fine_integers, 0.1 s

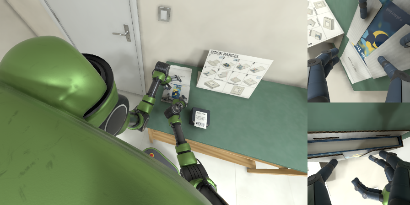R 562 229 47, 62 59 -51, -65 75 8, 98, tips 0 -60 144, 12 55 146, -12 55 146. L 618 292 85, 63 -36 -69, -60 35 -72, 94, tips 0 56 146, 12 -55 147, -12 -55 147. Base. Camera 82 43 809, 37 32 -87, 65 -76 0
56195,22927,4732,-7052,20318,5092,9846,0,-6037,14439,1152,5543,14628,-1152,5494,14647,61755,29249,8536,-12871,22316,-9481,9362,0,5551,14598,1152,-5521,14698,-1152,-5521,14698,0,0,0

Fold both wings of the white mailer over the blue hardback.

56207,22853,4012,-6990,20502,5208,8292,0,-5181,14588,1152,5474,14639,-1151,5474,14639,62483,29952,9967,-12719,22310,-9556,12610,0,7720,14447,1152,-7055,14700,-1152,-7055,14700,-5,5,4
